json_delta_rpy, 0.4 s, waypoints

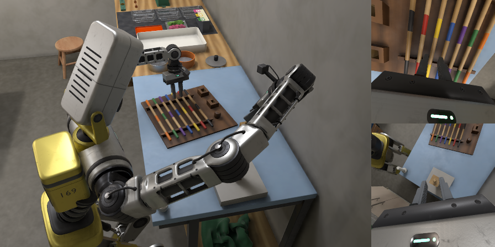R 502 -143 353, -24 47 -85, 89 45 0, 30. L 501 381 69, -2 -21 -98, -100 2 1, 23. Base. Camera -23 -724 1005, 34 66 -68, 89 -45 0

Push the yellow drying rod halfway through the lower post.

{"right": {"position": {"x": -3.3, "y": 11.2, "z": -28.3}, "rotation": {"roll": 0.1, "pitch": -0.2, "yaw": -0.3}}, "left": {"position": {"x": 2.2, "y": -1.0, "z": -37.7}, "rotation": {"roll": 0.3, "pitch": -0.2, "yaw": -0.5}}}
